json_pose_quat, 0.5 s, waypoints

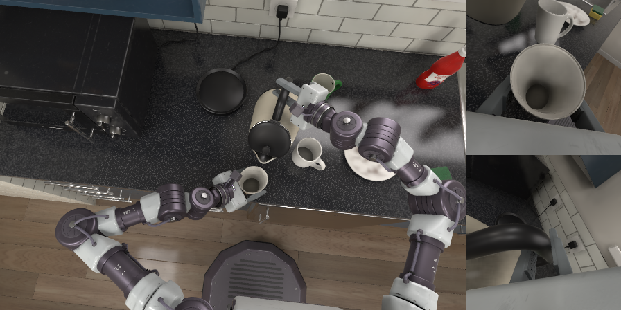R 676 70 273, 62 72 -32, 57 -13 81, 23. L 451 89 60, 45 -70 -55, -84 -55 0, 74. Camera 262 147 1045, 26 2 -97, 11 -99 0
{"right": {"position": [0.676, 0.070, 0.273], "rotation": [0.048, 0.477, 0.658, 0.581], "gripper": 0.023}, "left": {"position": [0.451, 0.089, 0.060], "rotation": [0.224, 0.775, -0.421, 0.415], "gripper": 0.074}}

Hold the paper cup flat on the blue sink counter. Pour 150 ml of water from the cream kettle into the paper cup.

{"right": {"position": [0.652, 0.091, 0.275], "rotation": [0.052, 0.447, 0.671, 0.589], "gripper": 0.000}, "left": {"position": [0.450, 0.089, 0.061], "rotation": [0.224, 0.775, -0.421, 0.416], "gripper": 0.072}}
